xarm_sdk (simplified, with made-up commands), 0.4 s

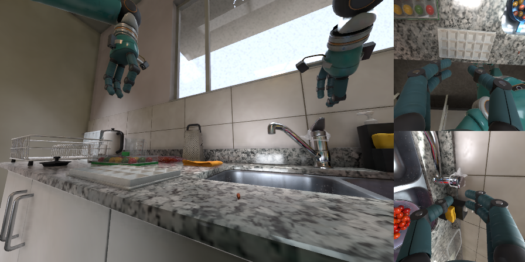R 665 -117 383, 87 0 -50, 50 -1 87, 22, tips 0 -20 146, 12 19 147, -12 19 147. L 356 381 393, 0 0 -100, 0 -100 0, 30, tips 0 24 145, 12 -23 146, -12 -23 146. Base. Head 29 -9. Camera 165 41 227, 86 48 15, 49 -87 0
right.set_servo_cartesian([664.9, -116.7, 382.9, 119.9, -0.3, 89.7])
right.set_gripper_position(147)
right.move_thumb(0.0, -20.3, 145.6)
right.move_index(11.5, 18.6, 146.7)
right.move_middle(-11.5, 18.6, 146.7)
left.set_servo_cartesian([356.2, 380.7, 393.3, 180.0, 0.0, 0.0])
left.set_gripper_position(204)
left.move_thumb(0.0, 24.5, 145.2)
left.move_index(11.5, -22.9, 146.2)
left.move_middle(-11.5, -22.9, 146.2)
base.move(0.0, 0.0, 0.0)
head.move(29.1, -8.9)

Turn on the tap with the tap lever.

right.set_servo_cartesian([664.8, -116.5, 382.9, 119.9, -0.2, 89.7])
right.move_thumb(0.0, -20.9, 145.3)
right.move_index(11.5, 18.3, 146.3)
right.move_middle(-11.5, 18.3, 146.3)
left.set_servo_cartesian([375.3, 382.8, 378.2, 175.0, -4.2, -0.3])
left.set_gripper_position(208)
left.move_thumb(0.0, 24.3, 145.3)
left.move_index(11.5, -23.3, 146.3)
left.move_middle(-11.5, -23.3, 146.3)
